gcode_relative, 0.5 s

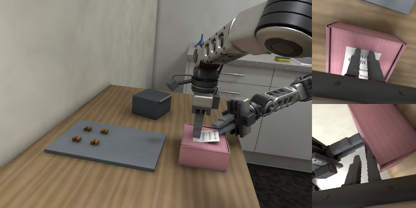R 447 11 76, 46 87 -18, -25 -7 -97, 13. L 496 52 70, 0 0 -100, 28 -96 0, 15. Base. Camera 348 676 374, 38 -86 -35, -90 -43 7

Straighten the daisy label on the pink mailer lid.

T1 G91 G1 X-8.9 Y-16.9 Z7.7 A0.0 B0.0 C0.0 S13.0
T2 G91 G1 X0.0 Y0.0 Z0.0 A0.0 B0.0 C0.0 S15.0
